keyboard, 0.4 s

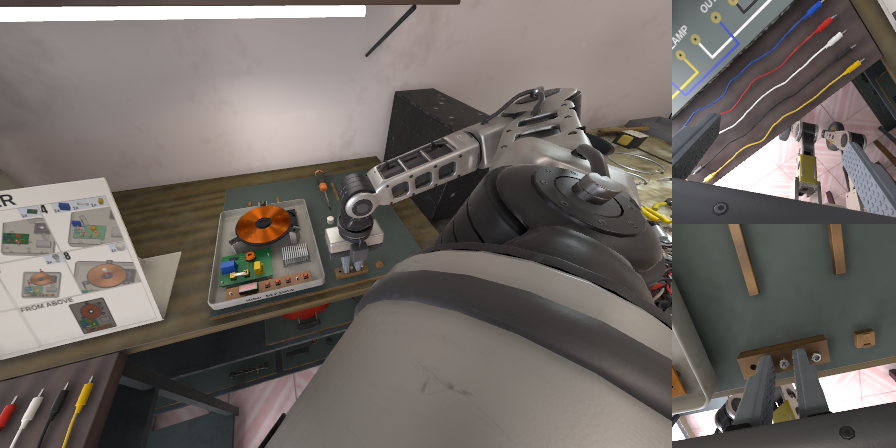R 37 446 306, 0 100 0, 97 0 26, 18. L -468 205 -91, 0 100 0, 62 0 79, 110. Base. Head -52 45. Camera 1286, 0 71 71, 100 0 0

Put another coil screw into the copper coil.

R> x6
